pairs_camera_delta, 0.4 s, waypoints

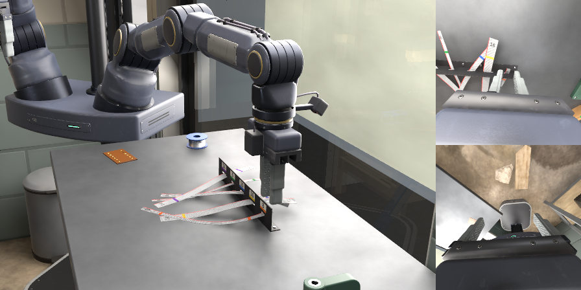R -481 -201 1095, 0 94 35, -91 -15 39, 110. L 91 82 898, 1 95 32, 35 30 -89, 24. Camera 1294, 0 -94 -34

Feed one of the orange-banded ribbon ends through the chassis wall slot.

R: position x=+0 y=+1 z=+0 rotation rx=+0.1 ry=+0.0 rz=+0.0 | L: position x=+1 y=+28 z=+10 rotation rx=+0.1 ry=+0.0 rz=+0.0 grip=+1
